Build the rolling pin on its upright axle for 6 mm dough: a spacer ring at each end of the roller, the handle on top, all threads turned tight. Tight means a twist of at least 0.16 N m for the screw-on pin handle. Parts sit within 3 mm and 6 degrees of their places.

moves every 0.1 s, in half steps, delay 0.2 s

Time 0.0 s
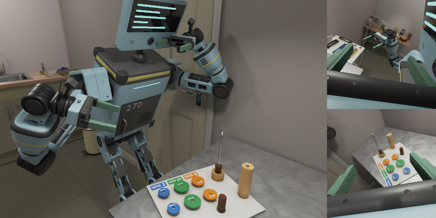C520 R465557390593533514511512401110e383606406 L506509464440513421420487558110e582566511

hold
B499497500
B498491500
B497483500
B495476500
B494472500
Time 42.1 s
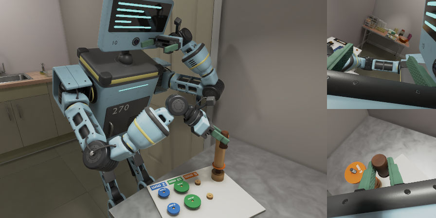C520 R556583403581558495493501400025e448594394 L491509454440513421420487558110e566566501

hold
R501488507
R502476517
R505460532
R509452546
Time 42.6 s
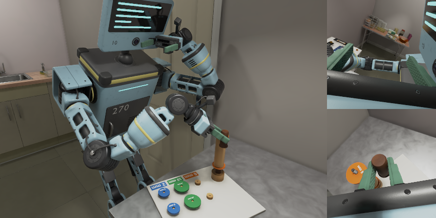C520 R557581404581558495494501400025e450593394 L491509454440513421420487558110e566566501

R510464556
R510486556
R507504541
R505514521e507512516
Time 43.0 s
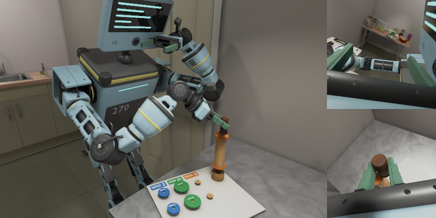C520 R558574414581558495494501400025e457589397 L491509454440513421420487558110e566566501

R502512508
hold
hold
R498502499
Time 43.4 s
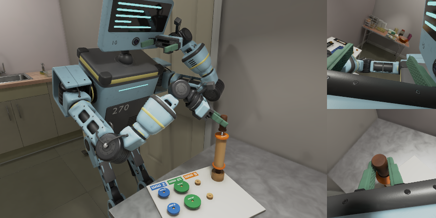C520 R559576419581558496494501400025e457591399 L491509454440513421420487558110e566566501

R498506499
R500510500
R500510500
R500510500
R500510500
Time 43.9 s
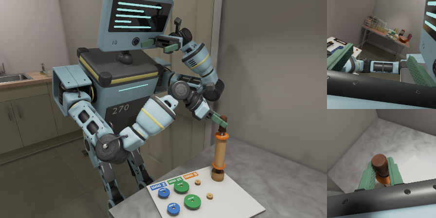C520 R559577419581558495494501400025e457592399 L491509454440513421420487558110e566566501

R500508500
R500506500
R500504500
R500502500
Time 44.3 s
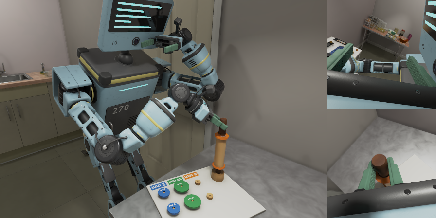C520 R559579419581558495493501400025e456593399 L491509454440513421420487558110e566566501

hold
hold
R500500500499500502518
hold
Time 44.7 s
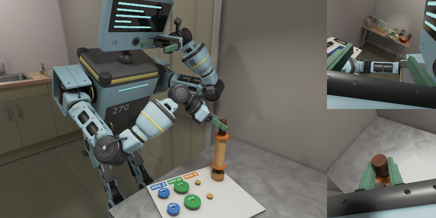C520 R559579419581558495494501400025e456593400 L491509454440513421420487558110e566566501

R500500500500500500500
hold
hold
hold
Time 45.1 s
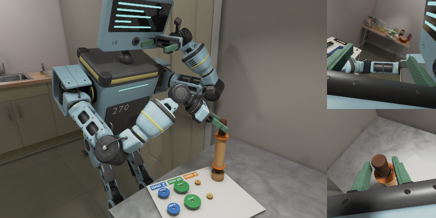C520 R559579419581558495494501400043e456593400 L491509454440513421420487558110e566566501

R484500500 L507508495502502496460
R465502501 L516516491506506489500
R443506503 L527528483510510482500
R429518504500500496500 L536536476513512477500
R444546501501498487500 L544544474516514475500
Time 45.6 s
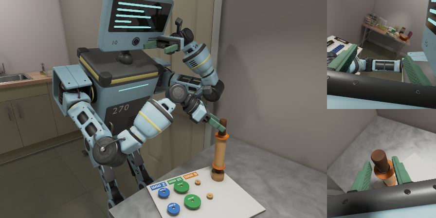C520 R554580419581558495493501400043e452596397 L493511452439519423421490561080e567568502

R470576500500494479500 L547546473518514471500
R492594498499494477500 L549546472516514470500
R504596497500494475500 L548546474516514470500
R507596499498494474500 L548546474518514471500
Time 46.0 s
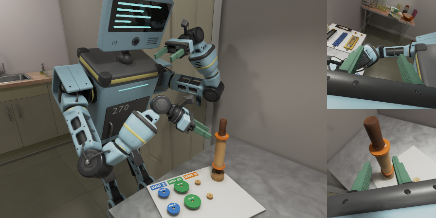C520 R544592419587549497496501400043e434611398 L503521446437540433427498568070e568567504

R505596498498494474500 L549546472518514471500
R504590497500494475500 L551546473516516470500
R504580497501494478500e457542545 L551544473515516472500e506466506
R503560499501496482500e474536547 L551544473515514472500e511452517
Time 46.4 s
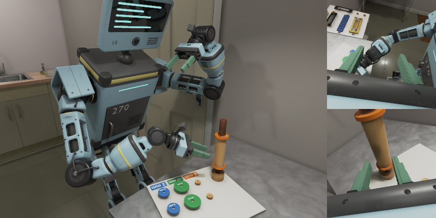C520 R545613418595531501500501400043e420623406 L514531440442562447435504576070e567563502

R503538499500498488500e485524535 L554544477516514470500e509446516
R503518499 L554542477516514470500e504444509
R501506498501500498500 L554544473516514470500e498446504
L554542473516514470500e494446499
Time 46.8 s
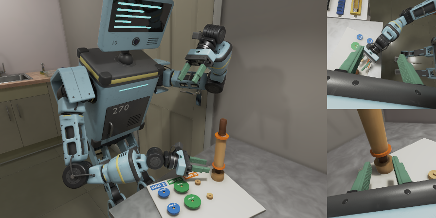C520 R546625418598520503503501400043e416628413 L526541435452579462446507584070e569552505

L553542474516514470500e489444494
L555544475515514472500e487452491
R500498500e500504500 L553538474515516472500e480452482
Re498508499 L554542473516516470500e475456475
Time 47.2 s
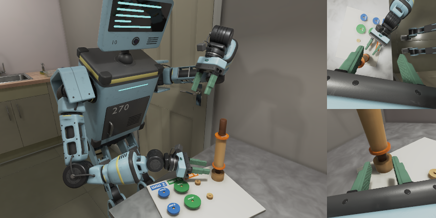C520 R546625418598520503503501400043e416627413 L538550429468592478457506590070e567540504

L556538473516514470500e471456470
L552534476515514472500e470464472
L547534478513512475500
L537524482509510480500
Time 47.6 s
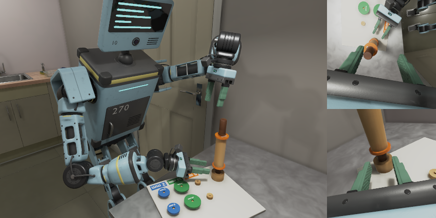C520 R546625418598519503503501400043e416628413 L550559423487599493469503595070e561531498

L523514487505506487500
L510508494504502493500
hold
L500500500
